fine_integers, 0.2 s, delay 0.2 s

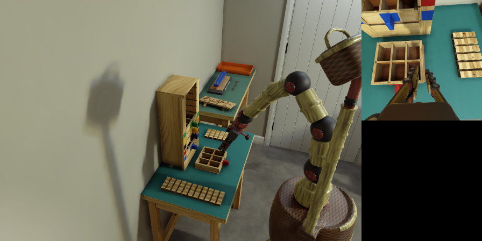R 595 -86 66, 40 12 -91, 28 -96 -1, 19. Base. Camera -131 1192 1268, 53 -64 -56, -78 -62 -3
59474,-8647,6630,-29741,-4192,-6506,1897,0,0,0

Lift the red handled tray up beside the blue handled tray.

59729,-8557,5930,-29745,-4194,-6496,1900,-19,13,0
